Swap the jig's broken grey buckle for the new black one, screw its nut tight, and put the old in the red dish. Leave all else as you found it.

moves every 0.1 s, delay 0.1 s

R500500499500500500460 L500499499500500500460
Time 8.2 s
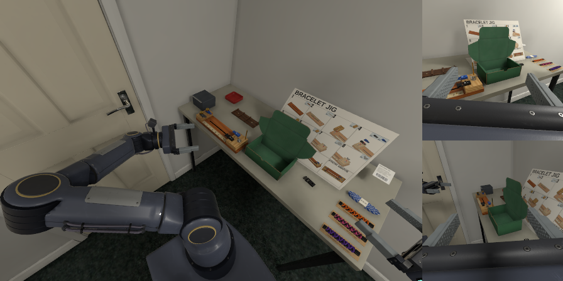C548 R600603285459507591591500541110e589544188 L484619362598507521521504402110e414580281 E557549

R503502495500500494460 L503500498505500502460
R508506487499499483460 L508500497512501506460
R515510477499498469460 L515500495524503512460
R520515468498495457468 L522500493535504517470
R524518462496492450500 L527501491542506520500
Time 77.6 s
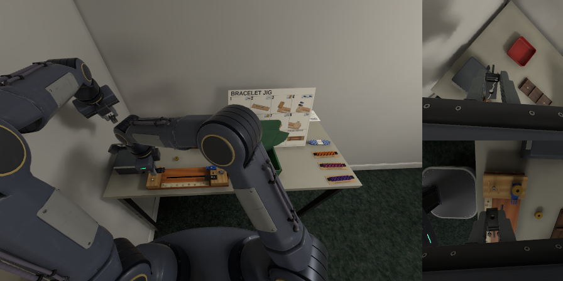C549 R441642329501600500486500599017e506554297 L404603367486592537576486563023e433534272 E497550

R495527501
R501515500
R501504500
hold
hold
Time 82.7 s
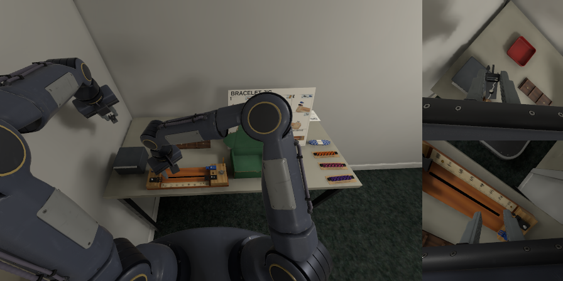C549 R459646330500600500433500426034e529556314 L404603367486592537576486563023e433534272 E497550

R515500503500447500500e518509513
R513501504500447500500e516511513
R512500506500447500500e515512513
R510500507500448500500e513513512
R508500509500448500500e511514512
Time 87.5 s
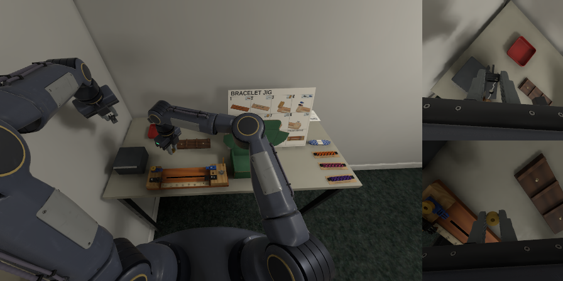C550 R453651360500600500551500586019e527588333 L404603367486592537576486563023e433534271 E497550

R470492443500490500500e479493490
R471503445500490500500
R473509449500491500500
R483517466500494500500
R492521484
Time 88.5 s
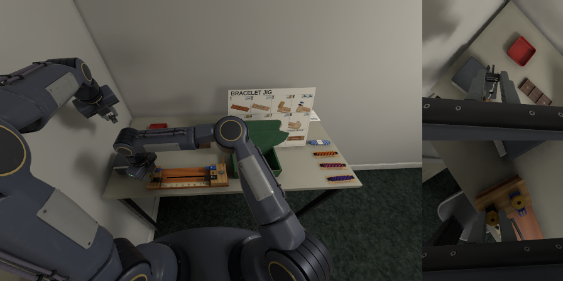C549 R436654329500600500534500594019e514586328 L404603367486592537576486563023e433534272 E497550

R501501499
R501503499
R501504499
R501504499
R501504499
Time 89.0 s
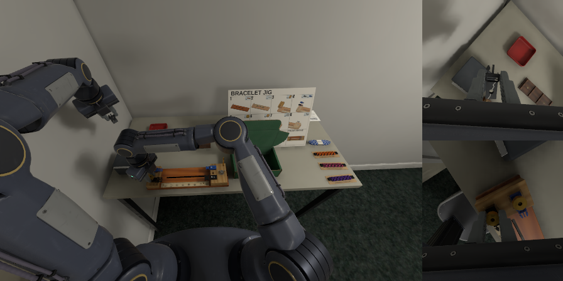C549 R436655329500600500534500594019e513587328 L404603367486592537576486563023e433534272 E497550

R501504499
hold
hold
R501500499500523501500e499499500
R501501499500547501500
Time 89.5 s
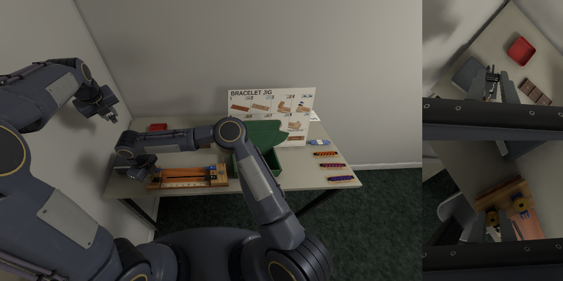C549 R436657329500600500536500593019e513587328 L404603367486592537576486563023e433534272 E497550

R501501499500558500500e499494497
R500501498500558500500
R500501498500558500500
R500501498500559500500e497492495
R500501498500558500500
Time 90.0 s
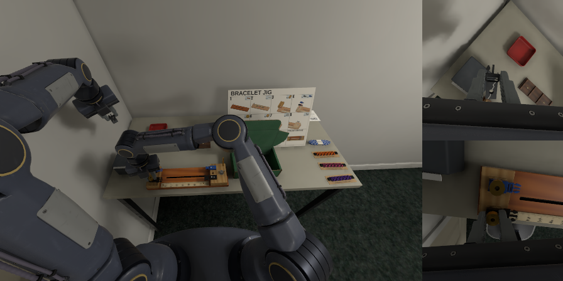C549 R436657329500600500598500517019e513583326 L404603367486592537576486563023e433534272 E497550

R500501498500560500500
R499501498500558500500e496492494
R499501498500559500500
R499501498500559500500
R499501498500559500500
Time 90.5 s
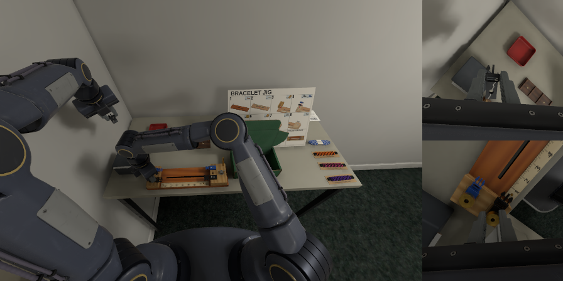C549 R436657329500600500563500422019e511578323 L404603367486592537576486563023e433534272 E497550

R499501498500559500500e495493493
R498501499500559500500
R498501499500558500500
R498501499501559500500
R498501499501558500500
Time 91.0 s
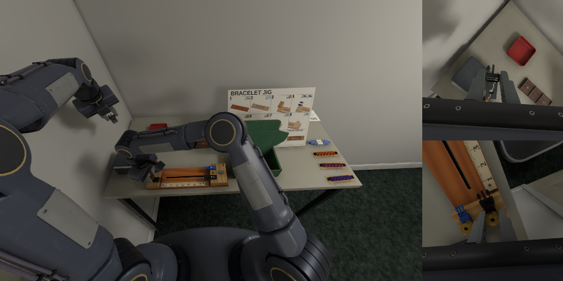C549 R436657329500600500463500407019e509573319 L404603368486592537576486563023e433534272 E497550

R498501499501558501500e494493491
R499501500501560501500
R499501500501558500500
R499501500501559500500
R499501500501559500500
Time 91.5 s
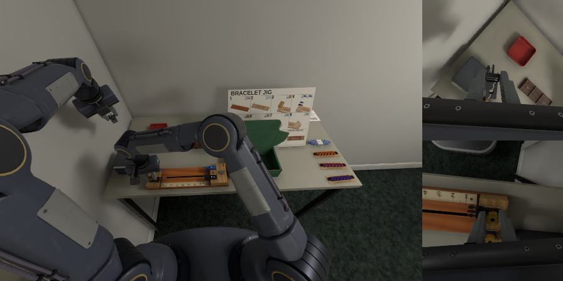C549 R436657329501600500401501486019e506568313 L404603368486592537576486563023e433534272 E497550

R499501500501560500500
R500501500501559500500e493494489
R500501500501559500500
R500501500501554500500
R500501500501535500500
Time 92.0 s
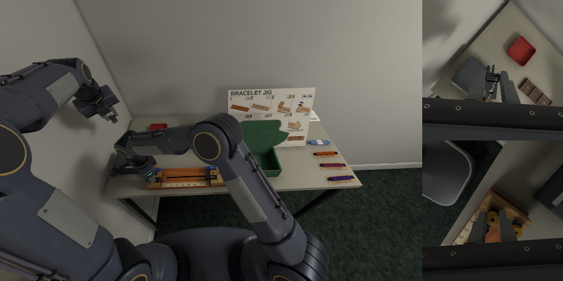C549 R436657329500600499439501579019e502564306 L404603368486592537576486563023e433534272 E497550

R500501499501514500500
hold
hold
R501501499500500500513
hold
hold
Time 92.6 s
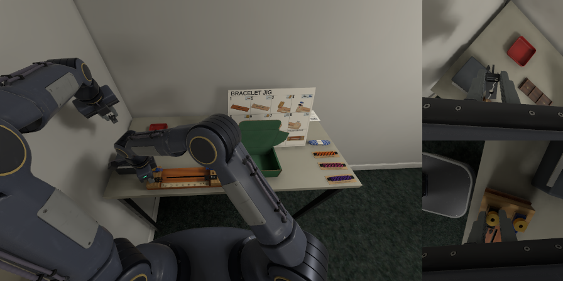C549 R436657329500600500458501591019e501563304 L404603368486592537576486563023e433534272 E497550

hold
R500500499501496500500
R501499499501476501500
R501499499500455501500
R501499500500444500500
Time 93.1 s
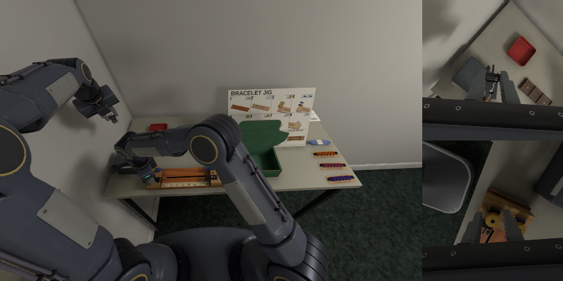C549 R436657329500600500438499578032e502563304 L404603367486592537576486563023e433534272 E497550

R501499499500443500500e508510516
R501499499500441500500
R501499499500442500500
R501499499500442500500
R501499499500442500500
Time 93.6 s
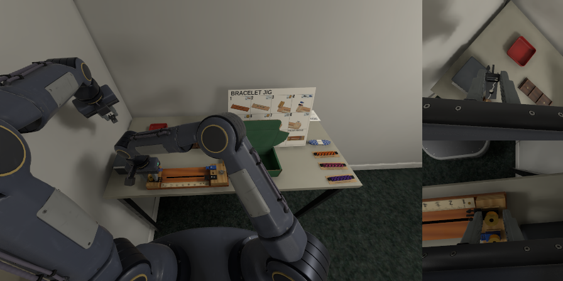C549 R436657329500600500401500485032e506567312 L404603367486592537576486563023e433534272 E497550

R501499500500442500500e506511514
R501499499500442500500
R501499500500441500500
R501500499500442500500
R501499499500442500500e505513511
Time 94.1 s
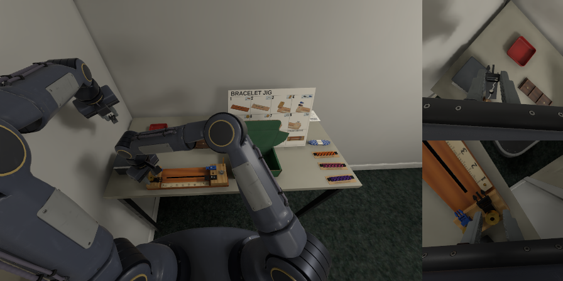C549 R436657329500600500465500406032e509572318 L404603367486592537576486563023e433534272 E497550

R501499499500443500500
R501499499500443500500
R501500499500442500500
R501499499500442501500
R501499499500441501500e504513509
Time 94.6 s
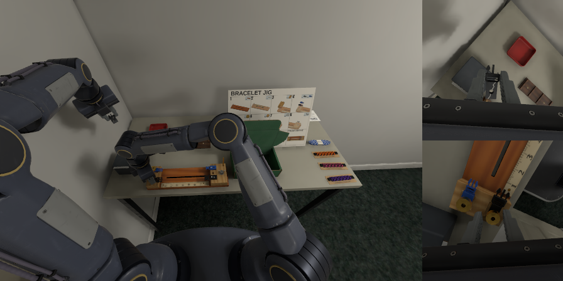C549 R436657329500600500564500423032e511577322 L404603367486592537576486563023e433534272 E497550

R501499499500442500500
R501500499500443500500
R501499499500442500500
R501499499500442501500e503510506
R501499500501442501500
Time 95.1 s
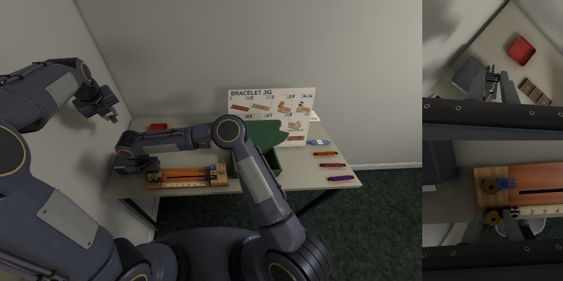C549 R436657329500600500599500517032e512583326 L404603367486592537576486563023e433534272 E497550

R501500499500441501500e502512506
R501499498500442500500
R501499499500446500500
R501499500500464500500
R501500499500487500500
